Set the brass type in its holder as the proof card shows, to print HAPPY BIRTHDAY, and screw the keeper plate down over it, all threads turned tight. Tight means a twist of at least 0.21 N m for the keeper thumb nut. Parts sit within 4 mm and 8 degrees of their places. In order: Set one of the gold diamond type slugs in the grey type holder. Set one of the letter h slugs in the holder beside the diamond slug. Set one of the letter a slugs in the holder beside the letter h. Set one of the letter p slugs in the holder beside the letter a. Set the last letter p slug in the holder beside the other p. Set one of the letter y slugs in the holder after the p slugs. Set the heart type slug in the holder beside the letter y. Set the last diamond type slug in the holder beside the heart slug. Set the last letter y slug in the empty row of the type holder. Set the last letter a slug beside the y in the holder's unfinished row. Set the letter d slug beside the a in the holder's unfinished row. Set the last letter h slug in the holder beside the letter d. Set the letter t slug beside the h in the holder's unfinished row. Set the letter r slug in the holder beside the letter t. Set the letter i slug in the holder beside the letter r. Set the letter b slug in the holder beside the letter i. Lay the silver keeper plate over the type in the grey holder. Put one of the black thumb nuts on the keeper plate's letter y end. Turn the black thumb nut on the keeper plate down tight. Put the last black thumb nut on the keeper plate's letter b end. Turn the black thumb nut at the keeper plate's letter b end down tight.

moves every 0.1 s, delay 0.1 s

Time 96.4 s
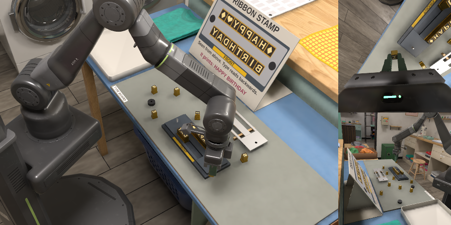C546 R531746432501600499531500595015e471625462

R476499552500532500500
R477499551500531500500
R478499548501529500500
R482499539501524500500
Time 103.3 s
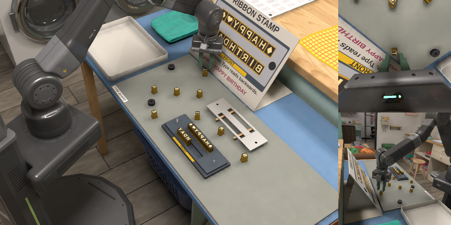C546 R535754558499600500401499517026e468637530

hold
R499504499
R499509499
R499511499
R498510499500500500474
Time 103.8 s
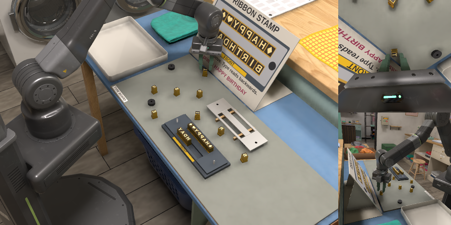C546 R535756558500600500401500517026e469638530

R498507499
R499503500
hold
hold
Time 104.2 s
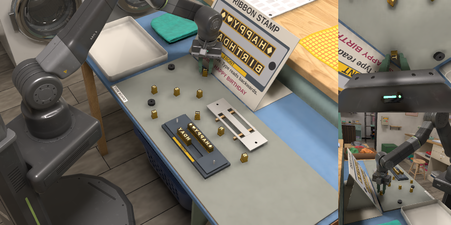C546 R535759557499600500401499517017e470639531

hold
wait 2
R499493500
R499485499
R499474497500501499500
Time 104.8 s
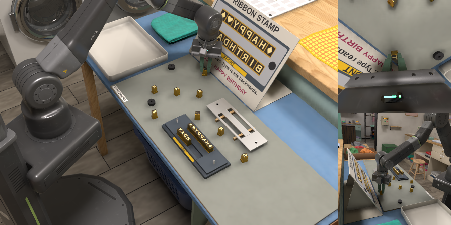C546 R535758558499600500401499517015e470639531

R498467494500504499500
R496473484500512500500
R493485471500520501500
R492495458500529500500
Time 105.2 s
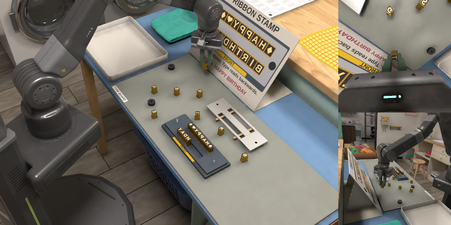C546 R534747553500600500404500529015e466632526

R490498451500535500500
R489499447500538500500
R489499445500539500500
R489498445499540500500
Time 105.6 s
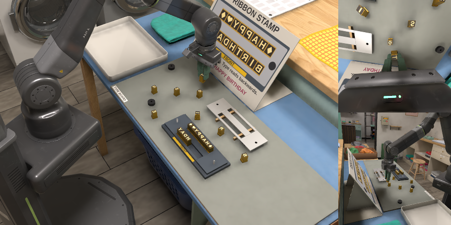C546 R530746531500600501432500573015e464625516

R489498445499540500500
R489499446500539500500
R489499446500539500500
R489499445499539500500
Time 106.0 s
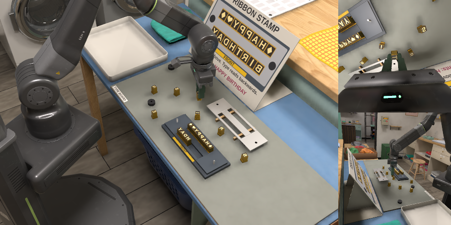C546 R526746507500600501485499599015e463620504

R489499445499539500500
R489499446500540500500
R489499446500540500500
R489499447499538500500
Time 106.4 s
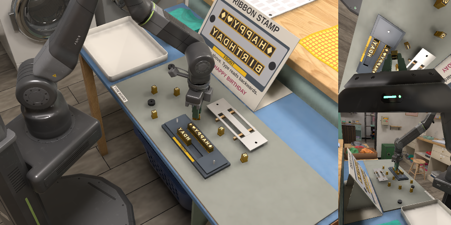C546 R522746484500600501544499590015e462617492

R490499450499536500500
R492499460499529500500
R494499471500521500500
R496500484500512500500
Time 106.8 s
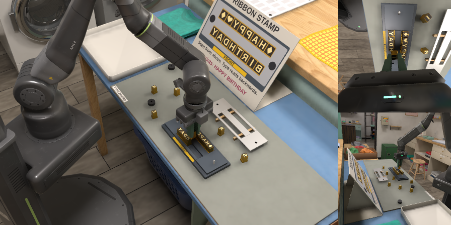C546 R519746464500600500581500559015e462616481

R498502494
R499508499499501500500
R499513501
R499513501
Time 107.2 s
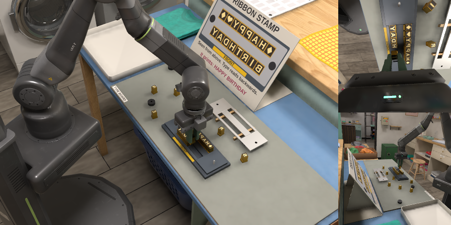C546 R518749461500600500585500553015e463617479

R499508500
R499503500
hold
hold
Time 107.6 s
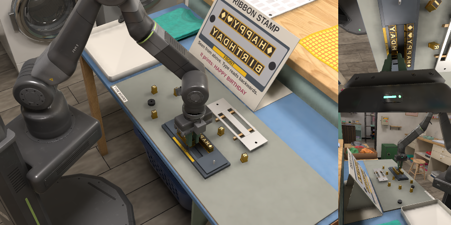C546 R518752461500600500585500553015e466619479

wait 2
R499502501
R498504502
R498505503
R499506502
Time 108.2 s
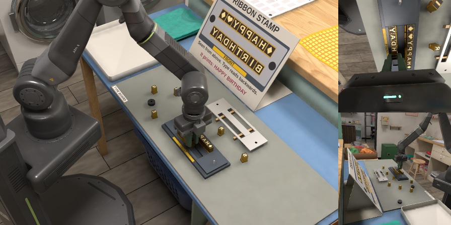C546 R518753462500600500585500553015e467619479

R499505501
R498503501
R498502501
hold
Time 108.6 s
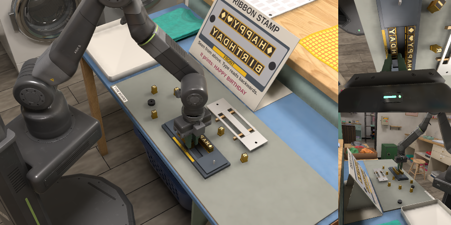C546 R518755462500600500585500553015e468620480

hold
hold
R499500500500500500511
hold
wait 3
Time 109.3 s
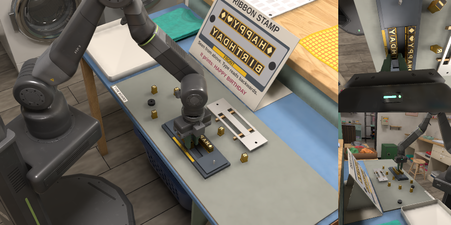C546 R518756462500600500585500553026e468620480

hold
R499497501
R499495501
R499491500
R500487500
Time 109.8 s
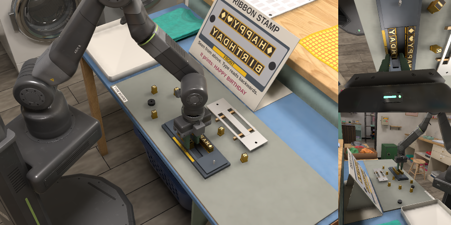C546 R518755462500600500585500553026e468620480

R504487503500499499500
R510492507500498500500
R519497513500497500500
R528499519500495500500
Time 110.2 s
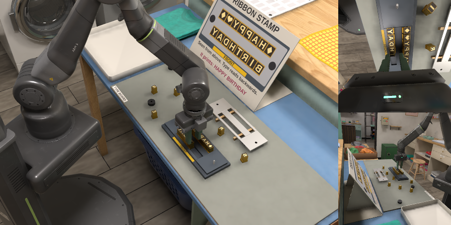C546 R520751464500600500584500554026e466618480

R534500523500494500500
R538500524500494500500
R535499523500495500500
R529499520500495499500
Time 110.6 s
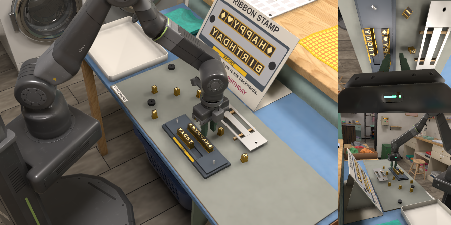C546 R534751473500600500580501561026e472624485

R521499514501496499500
R512500508
R504502503
R500505501
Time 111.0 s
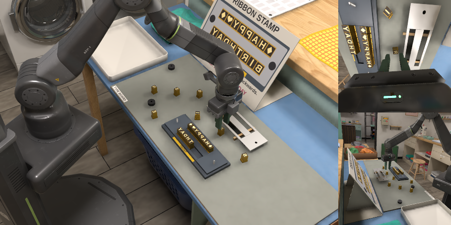C546 R544751479500600500576500565026e477629489

R499506500
R499505500
R499503499
hold
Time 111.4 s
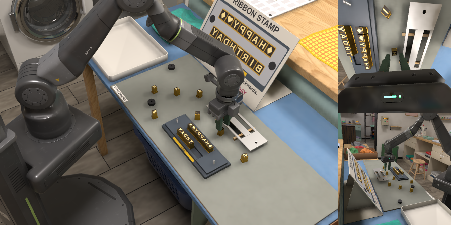C546 R544753480500600500576500565026e478630489

hold
hold
R499504500
R499509500
R498512500
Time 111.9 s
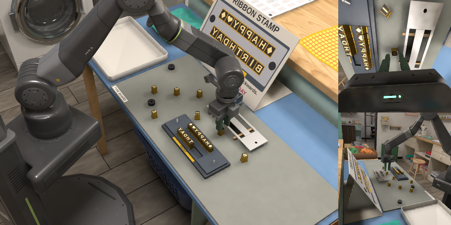C546 R544754479500600500576500565026e479631489

R498510500500500500474
R499506500
R500503500
hold
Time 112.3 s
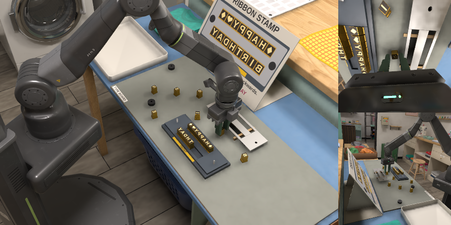C546 R544759479500600500576500565026e481633489

hold
hold
hold
R499493500
R498486500
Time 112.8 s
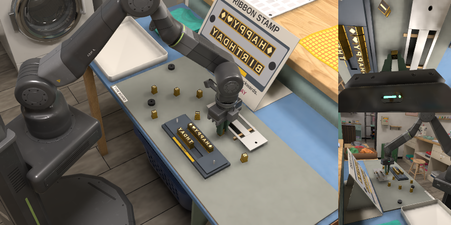C546 R544759479500600500576500565015e481633489

R497474499
R495467497
R488473490500502500500
R481485483500503500500
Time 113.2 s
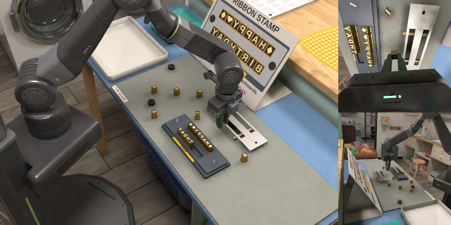C546 R543748478500600500576500564015e476628488

R473493476500504500500
R467497471499506500500
R465499470499506500500
R467499471500506500500
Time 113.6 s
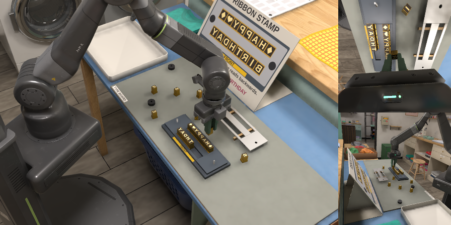C546 R531746467500600500581500558015e469621483

R473499476500505500500
R480500483500503500500
R488500491
R495502497500501500500
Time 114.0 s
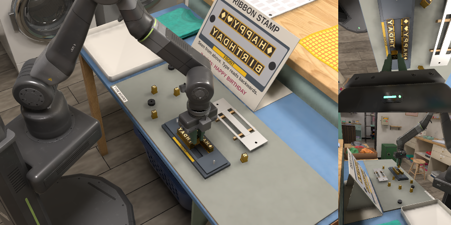C546 R521746458501600500584499554015e464617478

R498508500
R499513500
R499512500
R499508500
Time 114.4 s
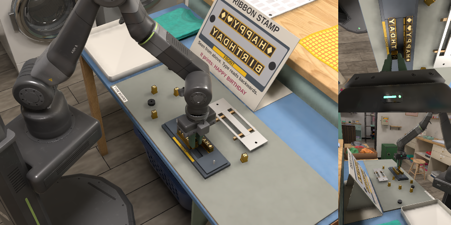C546 R520750458500600500585500553015e465618477

R499504501
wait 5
R500499500
hold
hold
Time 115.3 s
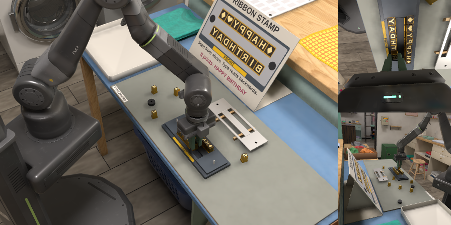C546 R521752458500600500585499553015e467620477

hold
R498502502
R498504503
R498505502
R498506501
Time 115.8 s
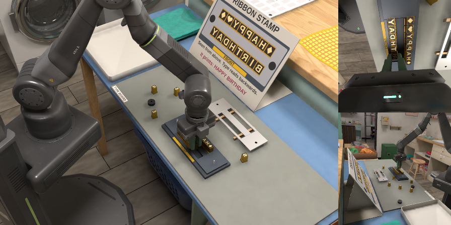C546 R520753458500600500585499553015e468620477

R498505501
R499504502
R499502502
R499501501500500500500
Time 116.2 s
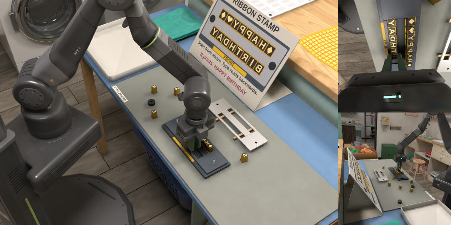C546 R520755459500600500585500553015e469621477

hold
R499500501
hold
hold
R499500501500500500511
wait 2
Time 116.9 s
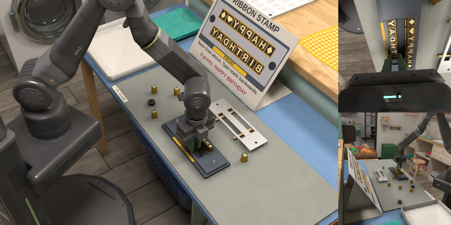C546 R520756459500600500585500553015e469621478

hold
hold
hold
R499498500
R499495500
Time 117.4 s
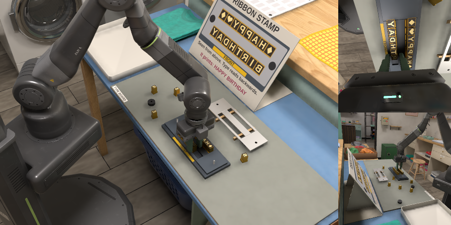C546 R520756459500600500585500553026e469621478

R499491500
R500487501
R500488507500503500500
R501492516500508500500
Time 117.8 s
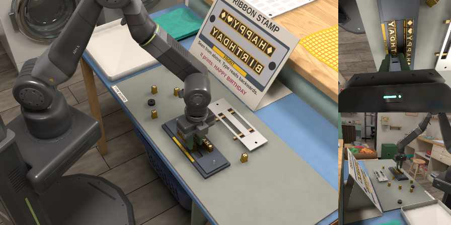C546 R520752459500600500585500553026e467620478

R503497529500514500500
R505499542500520500500
R506499551500524500500
R506499555500526500500
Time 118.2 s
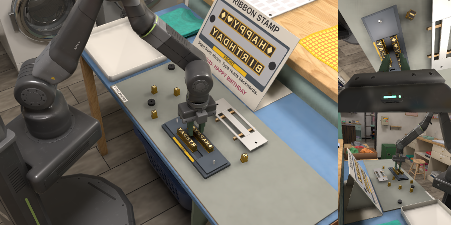C546 R522751474500600500595500531026e466619484

R506500552500524500500
R505500544500521500500
R503499531501515499500
R501499518501509499500
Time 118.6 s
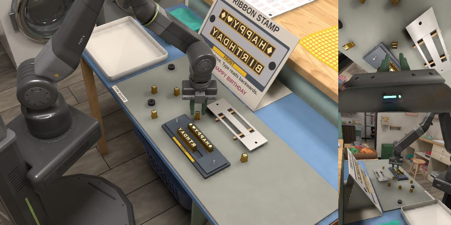C546 R524751495499600499600501497026e466620496

R500502507
R499506502500501500500
R499507500
R499505500
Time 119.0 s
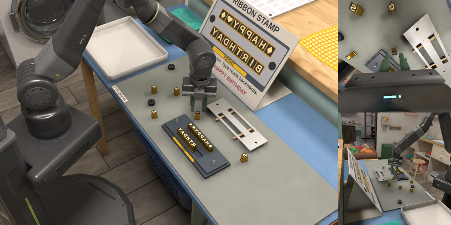C546 R525753498500600499600500492026e466621499

hold
hold
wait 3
R498500499
hold
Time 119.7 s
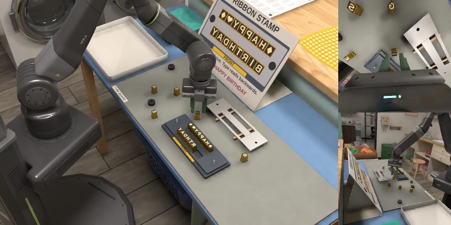C546 R525754498500600500600500492026e467622499

hold
hold
R499504500
R499509500
R499511500
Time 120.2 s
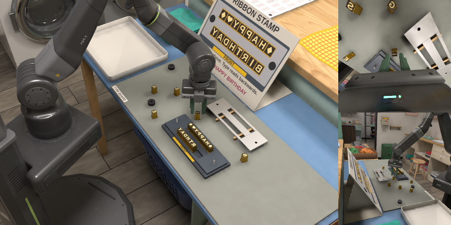C546 R524755498500600500600500492026e468622499

R499511500500500500474
R498507500
R499502500
R499500500
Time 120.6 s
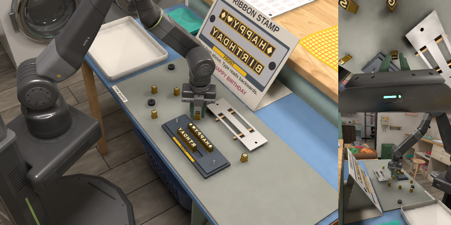C546 R524759498500600499600500492026e471625500

hold
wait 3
R499494499
R499486499
R499474497500499500500
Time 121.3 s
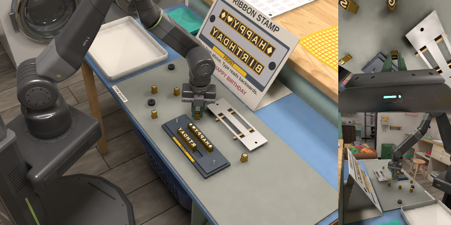C546 R524758497500600500600500492015e470624500

R499467493500497500500
R498473481500492500500
R497485467500486500500
R496494453500480500500
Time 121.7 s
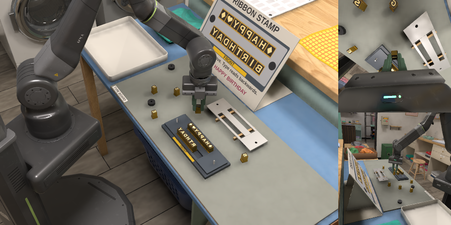C546 R524747494500600500600500498015e464618496

R496497443500476500500
R495498440500475500500
R495499442500475500500
R496499453499479500500
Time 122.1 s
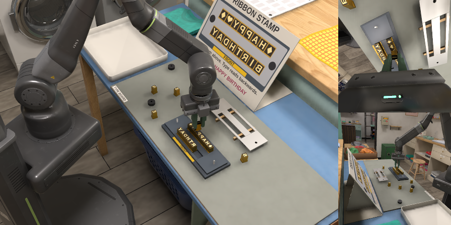C546 R523746471500600500595500531015e464617484

R497500466499485500500
R498500482499492500500
R499502493500497500500
R500508499
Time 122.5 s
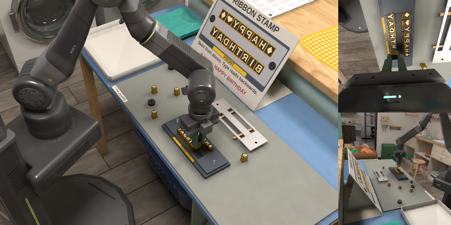C546 R522746455500600500585500552015e464618476

R499513500
R499513500
R499509500
hold
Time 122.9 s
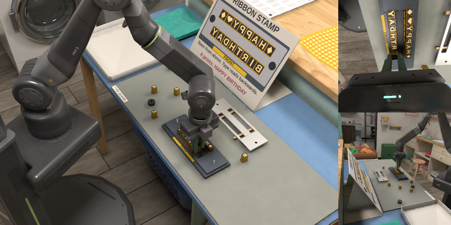C546 R522751454500600500585500553015e467620475

R499500501
hold
hold
hold
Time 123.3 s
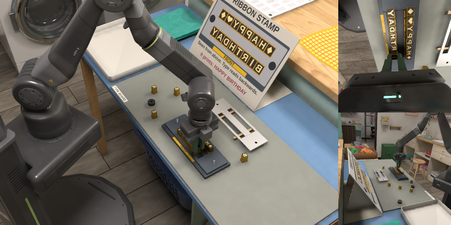C546 R522752455500600500585500553015e468621475

hold
hold
hold
R500500501
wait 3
R498501501
R497503502
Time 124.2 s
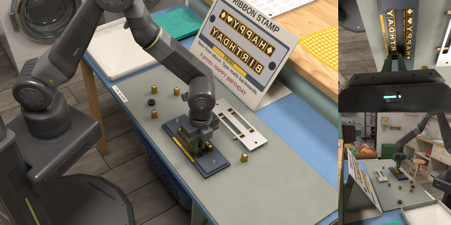C546 R523752455500600500585500553015e468621475

R498505502
R499506502
R499505501
R499504501
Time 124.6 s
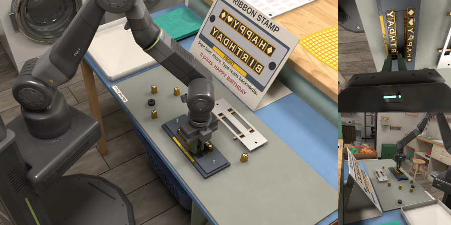C546 R522754455500600500585500553015e470622476

R499502501
hold
R499500501
hold
hold
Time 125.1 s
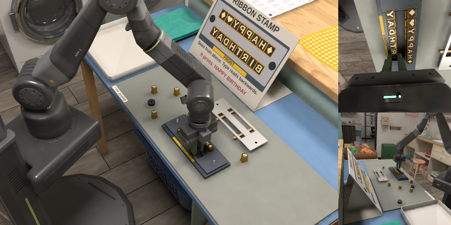C546 R522756456500600500585500553015e470622476

R499500501500499500511
hold
hold
hold
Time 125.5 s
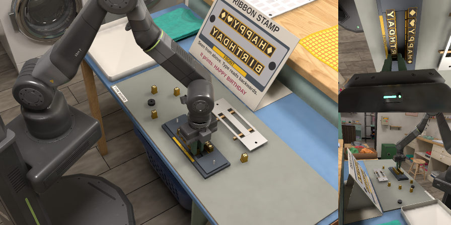C546 R522756456500600500585500553016e470622476

hold
hold
R499498500
R499495500
R499491500
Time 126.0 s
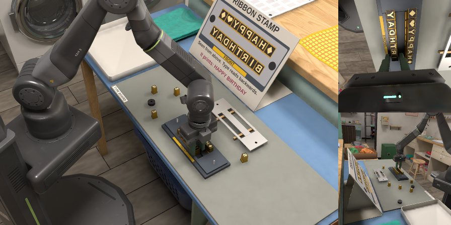C546 R522755456500600500585500553026e470622476

R500487500
R506488499500501500500
R515493498500503500500
R528497497500505500500
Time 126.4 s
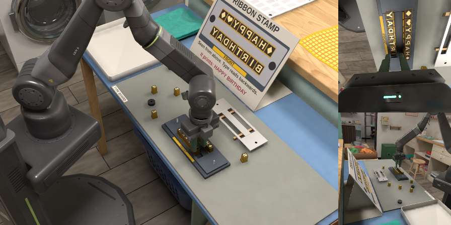C546 R524751455500600500585500552026e468620476

R541499495500506500500
R549499493500507500500
R553500493500508499500
R550500493500507499500
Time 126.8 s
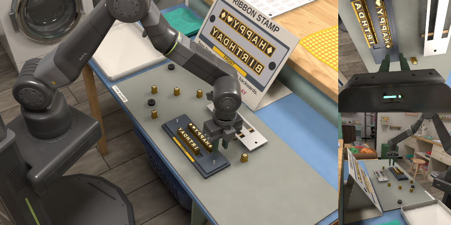C546 R542751453499600500590501544026e476628475

R543499494500506500500
R531499496500505499500
R517500498
R506502499
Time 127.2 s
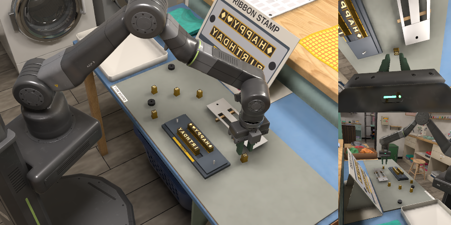C546 R559751451500600500593500536026e486638474

R501505499
R499506500
R499505500
R499503500
